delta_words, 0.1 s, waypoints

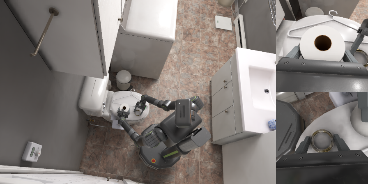R 182 2010 635, -30 77 -57, -89 0 46, 70. L 30 1959 658, 11 58 81, 99 0 -14, 100. Camera 2459, 8 91 40, 100 -9 0

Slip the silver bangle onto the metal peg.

R up 70 away 30 tipaway 0 close 10 L left 10 up 70 near 10 tipaway 0 close 2
